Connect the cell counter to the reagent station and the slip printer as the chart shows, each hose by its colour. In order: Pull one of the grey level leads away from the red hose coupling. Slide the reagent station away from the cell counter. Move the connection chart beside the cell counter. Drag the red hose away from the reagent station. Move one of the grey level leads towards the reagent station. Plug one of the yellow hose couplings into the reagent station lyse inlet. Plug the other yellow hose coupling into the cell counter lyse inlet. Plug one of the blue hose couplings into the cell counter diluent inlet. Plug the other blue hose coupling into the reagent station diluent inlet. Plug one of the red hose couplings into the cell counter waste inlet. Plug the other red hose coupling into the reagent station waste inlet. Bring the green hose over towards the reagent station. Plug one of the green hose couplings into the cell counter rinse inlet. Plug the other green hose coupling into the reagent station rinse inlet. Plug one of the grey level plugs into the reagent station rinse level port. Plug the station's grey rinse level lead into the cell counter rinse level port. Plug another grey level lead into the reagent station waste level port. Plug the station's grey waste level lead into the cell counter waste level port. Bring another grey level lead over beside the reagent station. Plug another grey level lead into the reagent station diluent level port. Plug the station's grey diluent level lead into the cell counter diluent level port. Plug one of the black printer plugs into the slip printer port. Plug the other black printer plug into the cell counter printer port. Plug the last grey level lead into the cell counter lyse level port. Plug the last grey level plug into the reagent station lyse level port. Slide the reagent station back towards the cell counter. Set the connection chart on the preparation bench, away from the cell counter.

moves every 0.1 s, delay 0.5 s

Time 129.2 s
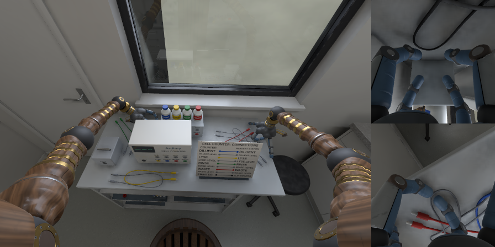C551 R633729400500600500403500478006t500487662i646500657m500514662r354500657e638619302 L438715423564576499447546572069t500545679i544500679m500456679r456500679e396621326 E500550

Rt500501500m500499500
Rt500503497i498500502m500494496r502500502
Rt500506494i493500506m500490492r507500506
Rt500509493m500486490
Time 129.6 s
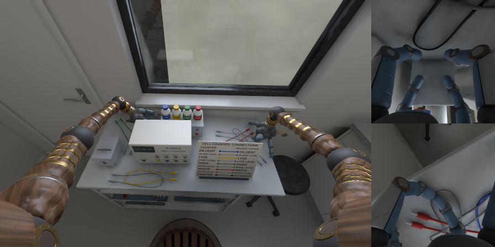C551 R633729400500600500403500478000t500492663i646500657m500510663r354500657e639619302 L438715423564576499447546572069t500545679i544500679m500456679r456500679e396621326 E500550

R499501498i492500506m500487491r508500506
R499499498i492500506r508500506
R499496498i492500506r508500506
R499493499i492500506r508500506
